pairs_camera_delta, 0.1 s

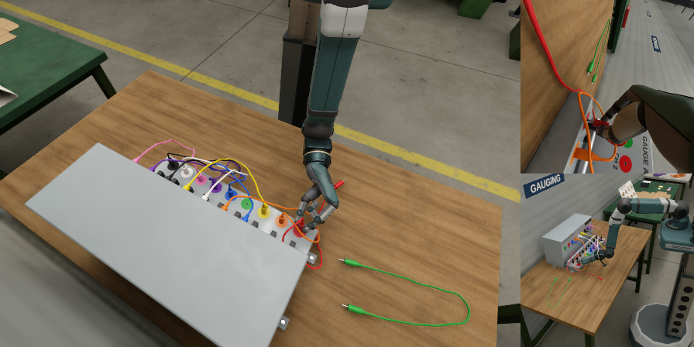R 100 116 577, -60 80 3, 66 51 -55, 2, tips 15 35 124, 16 58 126, 6 44 65. Camera 1447, -1 -55 -83

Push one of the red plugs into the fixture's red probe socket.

position x=+0 y=+0 z=+1 rotation rx=+0.2 ry=+0.0 rz=-0.1 grip=-1 thumb thumb_x=+2 thumb_y=+12 thumb_z=-4 index index_x=+2 index_y=-13 index_z=-4 middle middle_x=+0 middle_y=+1 middle_z=-2
